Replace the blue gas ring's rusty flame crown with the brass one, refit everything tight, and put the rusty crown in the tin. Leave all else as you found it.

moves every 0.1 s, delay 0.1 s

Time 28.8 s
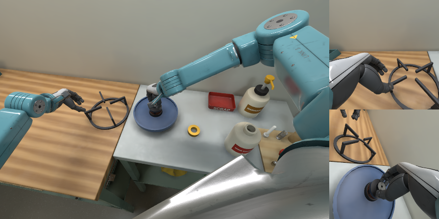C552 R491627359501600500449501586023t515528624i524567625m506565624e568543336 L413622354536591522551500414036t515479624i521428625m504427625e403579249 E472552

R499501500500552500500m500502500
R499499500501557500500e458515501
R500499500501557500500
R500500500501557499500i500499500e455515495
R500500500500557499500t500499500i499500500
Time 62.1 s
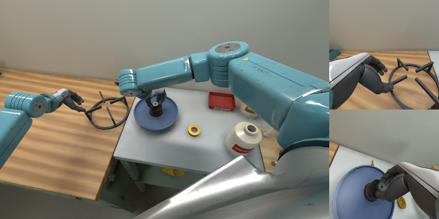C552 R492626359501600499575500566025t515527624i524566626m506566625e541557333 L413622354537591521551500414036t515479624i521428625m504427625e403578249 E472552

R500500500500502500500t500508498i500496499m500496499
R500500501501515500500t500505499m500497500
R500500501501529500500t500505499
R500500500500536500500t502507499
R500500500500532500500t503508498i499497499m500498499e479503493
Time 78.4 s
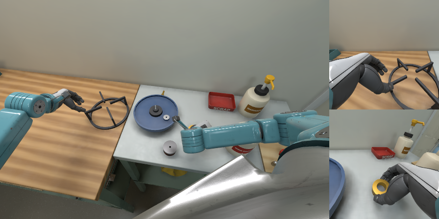C552 R535646337481591537589500546045t515515624i524575625m506575625e591587305 L413623354537591522551500414036t515479624i521428625m504427625e403579249 E472552

R499487500e504504492
R495477502500499501500e502504493
R488470506500497501500e497502500
R476469513500493500500
R464470519501490500500
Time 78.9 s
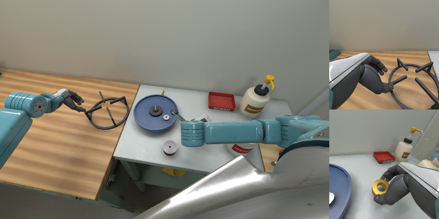C552 R529634340478591536586501551045t515515624i524575625m506575625e589589304 L413622354537591522551500414036t515479624i521428625m504427625e403579249 E472552

R457473522501488500500
R454475523500487500500
R452479524500486500500e467496522
R451485525500486500500e467494520
R454492523500487500500e470495515
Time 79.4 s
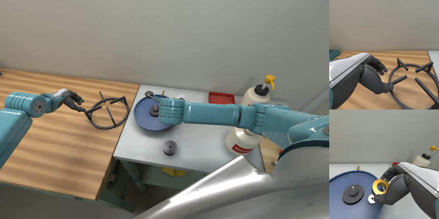C552 R504622352471591530571500570045t515515624i524575625m506575625e572588315 L413622354536591521551500414036t515479624i521428625m504427625e403579249 E472552

R460497520500488501500e475496510
R474503513501492501500e484498505
R487506507501496501500
R495505502
hold
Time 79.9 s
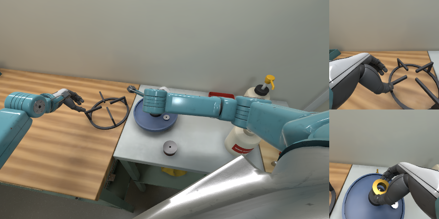C552 R492623359467591526562500578045t515515624i524575625m506575625e564587318 L413623354537591521551500414036t515479624i521428625m504427625e403579249 E472552

R501500500500500500500
R501500500
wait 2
R501501500
R501503501
R502504502
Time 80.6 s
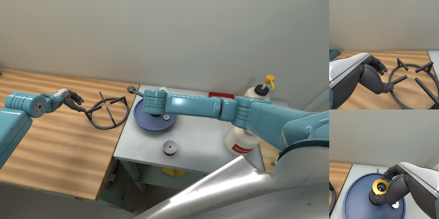C552 R492624359467591526562500578045t515515624i524575625m506575625e564587317 L413623354537591521551500414036t515479624i521428625m504427625e403579249 E472552

R501505501
R500505500
R500505499
R500505499
R500506500
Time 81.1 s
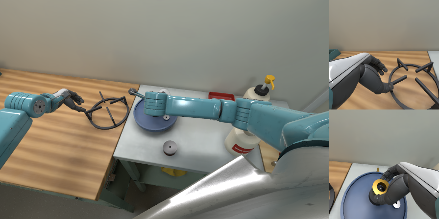C552 R492627359467591526562500578045t515515624i524575625m506575625e564588317 L413623354537591521551500414036t515479624i521428625m504427625e403579249 E472552

R500506500
R500505500
R500505500
R500505500
R500505500
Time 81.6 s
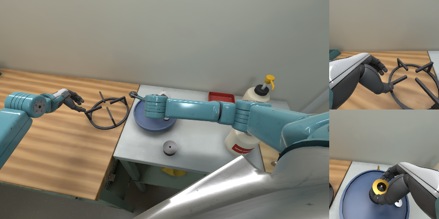C552 R492630359467591526562500578045t515515624i524575625m506575625e564589316 L413623354537591521551500414036t515479624i521428625m504427625e403579249 E472552

R500505500
R500505500
R500505500
R500505500
hold
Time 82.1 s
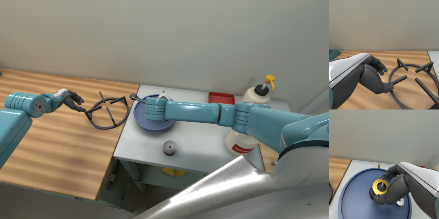C552 R492633359467591526562500578045t515515624i524575625m506575625e564590315 L413623354537591521551500414036t515479624i521428625m504427625e403579249 E472552

R500501499
hold
hold
R500500500
Rt503520497
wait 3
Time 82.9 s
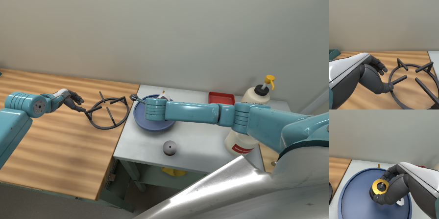C552 R492633359467591526562500578045t516515624i524575625m507575625e564590315 L413623354537591521551500414036t515479624i521428625m504427625e403579249 E472552

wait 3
Rt501516498i498492499m500493499
R500501500t500506500i499497500m500497500
Rt500499500i500501500m500501500
Rt500499500
Rt500499500i500502500m500502500
Rt500499500i500503500m500503500
R501501500t500496500i500506500m500507500
Rt500490499i500511500m500515500
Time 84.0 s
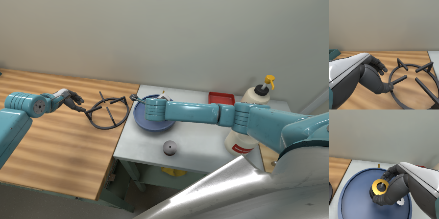C552 R492633359467591526562500578051t516512625i524578625m507577625e564590315 L413623354537591522551500414036t515479624i521428625m504427625e403579249 E472552

Ri500511500m500514500
Rt499494500m500508500
hold
hold
R499500500t500501500e499504496
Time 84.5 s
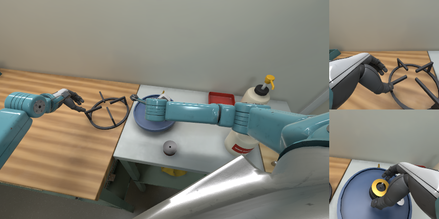C552 R492634359467591526562500578073t515503624i524590625m507591625e564590315 L413623354537591521551500414036t515479624i521428625m504427625e403579249 E472552

Re498510490
Re498512488
hold
hold
R500493500
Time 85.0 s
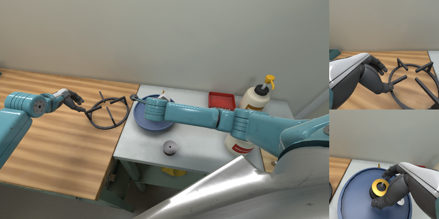C552 R492633359467591526562500578072t515504624i524590625m507591625e563593311 L413622354537591521551500414036t515479624i521428625m504427625e403579249 E472552

R500486499
R501476498
R503471493500501500500
R509479477500503500500
R515491461499505499500
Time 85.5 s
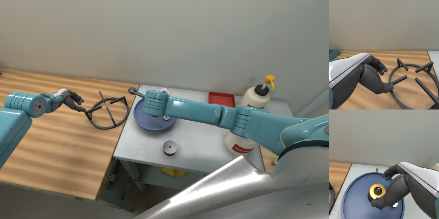C552 R494622354467591527563500577072t515504624i524590625m507591625e564592312 L413622354537591521551500414036t515479624i521428625m504427625e403579249 E472552

R515500461499505499500e507508488
R510504468499504499500e502518475
R510507472499503499500e496532453
R511508471499504499500e495534442
R516510463500506499500e498528436
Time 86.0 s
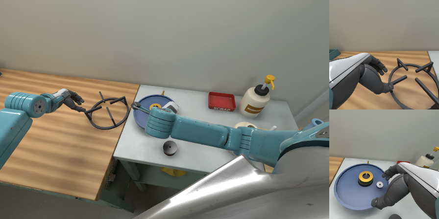C552 R501624336470591527569501572072t515504624i524590625m507591625e565604293 L413623354537591521551500414036t515479624i521428625m504427625e403579249 E472552

R519513453500506499500e503521432
R519515451500506499500e506514432
R516513456500506499500e505507437
R512509469500504499500e504502456
R507506481500503499500e505499478
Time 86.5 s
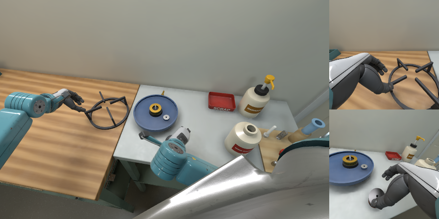C552 R510630314474592530576500565072t515504624i524590625m507591625e568611261 L413622354537591522551500414036t515479624i521428625m504427625e403579250 E472552

R503504491e503499492
hold
hold
hold
hold
R499504501
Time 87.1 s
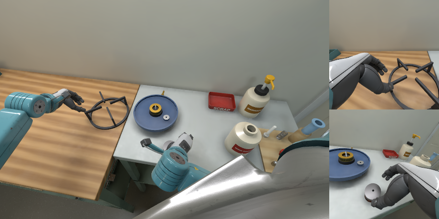C552 R511631312475592530577500564072t515504624i524590625m507591625e568611259 L413623354537591521551500414036t515479624i521428625m504427625e403579249 E472552

R498510503
R497517505
R496521506t500503500i500497500m500497500
R495520506t500508500i500492500m500491500
R496516505t500512500i500488500m500488500
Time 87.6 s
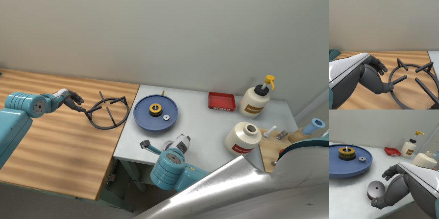C552 R509640314475592530577500564067t515506624i524587625m507588625e568611259 L413623354537591521551500414036t515479624i521428625m504427625e403579249 E472552

R497512504t500512500i500488500m500488500
R498509503t500511500i500489500m500489500
R498505501499500500500t500501500i499500500m500501500
Rt501507499i499498499m500500499
R499503500t501513499i498495499m500498499
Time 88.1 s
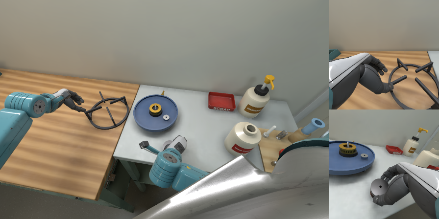C552 R508644316475592530577500564053t515512625i524581626m507580625e567611259 L413623354537591522551500414036t515479624i521428625m504427625e403579249 E472552

Rm500495499
Rt501513498i499491499m500493499
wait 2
R500493500e501500504
R500483502
R497473510500499500500
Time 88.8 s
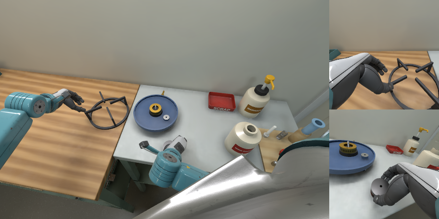C552 R508642316475592530577500564052t515513624i524580625m507579625e567611260 L413623354537591521551500414036t515479624i521428625m504427625e403579249 E472552

R493467520500497500500
R487467535500495500500e481501532
R482471550500493500500e477498542
R479476558500492500500e476495545
R478480559501492501500e478491544
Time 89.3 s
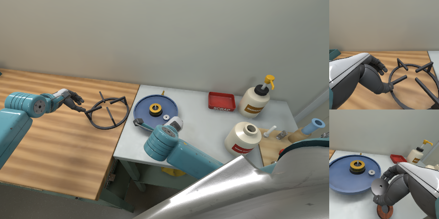C552 R501626333473592527571500570052t515513624i524580625m507579625e556610278 L413623354536591522551500414036t515479624i521428625m504427625e403579249 E472552

R480489556501492501500e482489538
R482499550500493500500e487489531
R488507535500495500500
R494510519
R498507507501499501500
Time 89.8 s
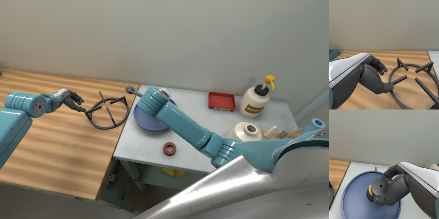C552 R492624358470592523562501578052t515513624i524580625m507579625e550606291 L413623354536591521551500414036t515479624i521428625m504427625e403579249 E472552

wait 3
R500500500
hold
hold
R500500500
R501502499
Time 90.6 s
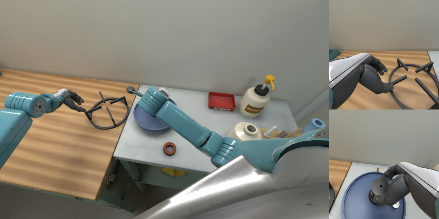C552 R492626359469592524562501578052t515513624i524580625m507579625e550606291 L413623354537591521551500414036t515479624i521428625m504427625e403579249 E472552

R502504499
R502505499
R501505499
R500505500
R500504500t502514499
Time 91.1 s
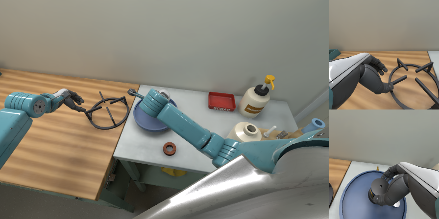C552 R492628359469592524562501578052t515513624i524580625m507579625e551607290 L413623354537591521551500414036t515479624i521428625m504427625e403579249 E472552

R500504500e503499502
R500504500e505498505
R500504500e505498506
R500505499e505498505
hold
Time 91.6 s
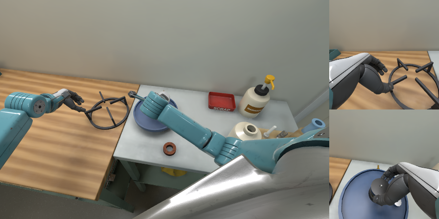C552 R492631359469592524562500578052t516513624i524580625m507579625e553606292 L413623354537591521551500414036t515479624i521428625m504427625e403579249 E472552

hold
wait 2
Rt500507500i500496500m500497500
Rt499500500i500500501m500500501
Rt500499500i500501500m500501500
Rt500499500i500502500m500502500
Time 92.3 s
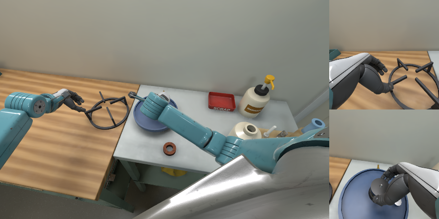C552 R492631359469592524562501578054t516511624i524581626m507580625e553606292 L413623354537591521551500414036t515479624i521428625m504427625e403579249 E472552

R500501501t500498500i500502500m500502500
R500500501t500497500i500503500m500503500
R500493500t500494500i500505500m500506500
R501485500500500499500t499503500i499497500m500497500
R503479498498500497500t499511500i499490500m500494500
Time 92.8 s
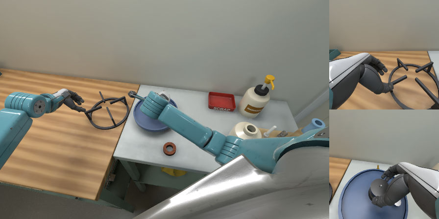C552 R492629359469592524562501578063t516507625i525585625m507584625e553606293 L413623354537591521551500414036t515479624i521428625m504427625e403579249 E472552

R506477494495500494500i499488500m500489500
R512484489491500489500t500510500i500495500m500495500
R517493486489500484500t500503500i500497500m500495500
R517499486488499484500t500499500m500499500e476506484
R516503487489500486500t500504499i500495499m500497499e464511466
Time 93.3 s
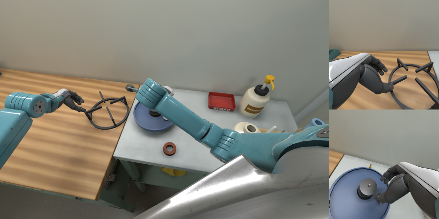C552 R500621353489599509562500579040t515519625i524574626m507574625e546604294 L413623354537591521551500414036t515479624i521428625m504427625e403579249 E472552

R513505489492500489500t500501500i500499500m500499500e472507471
R508504494495500493500t501506499i500497500m500497500e485502485
R504503498t500499500i500502500m500500501e493501494
Rt500499500i500501500
hold
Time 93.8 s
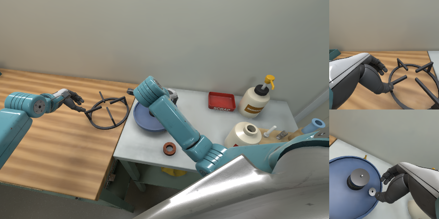C552 R504623349500600500562500579035t515522624i524572625m507572625e538606286 L413623354537591521551500414036t515479624i521428625m504427625e403578249 E472552

hold
R500500500
R500500500500500499500
hold
R500500500
R500501500
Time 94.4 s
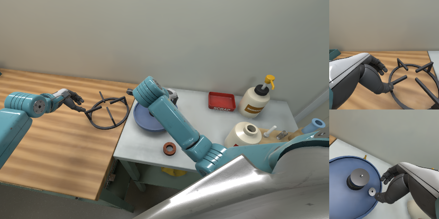C552 R504623349501600500562500579037t515521624i524573625m507572626e538606286 L413622354537591522551500414036t515479624i521428625m504427625e403579249 E472552

R500505500
R500511500
R500518499500500501500
R499523499
R499522499
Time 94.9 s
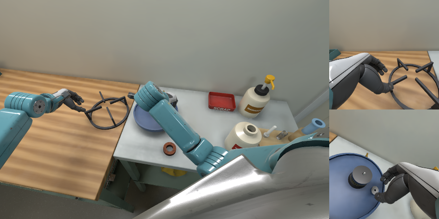C552 R504630349500600500562500579037t515521624i524573625m507572626e539608283 L413622354537591521551500414036t515479624i521428625m504427625e403579249 E472552

R500518500t500502500i500498500m500497500
R500514500t500505500i500495500m500494500
R500510500
R500505500t500504500i500495500m500494500
Rt500504500i500495500m500494500
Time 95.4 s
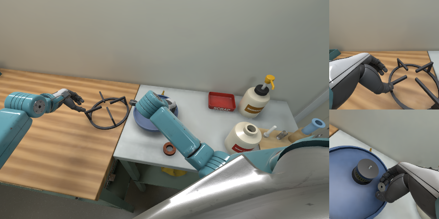C552 R504637349500600500562500579027t515525624i524568625m507566626e540608281 L413622354537591521551500414036t515479624i521428625m504427625e403579249 E472552

Ri500495500m500494500
Rt500504500i500495500m500494499
Rt500499500i500495500m500499499
Rt500504499i500499499m499498498
Rt501510498i499498499m499496498
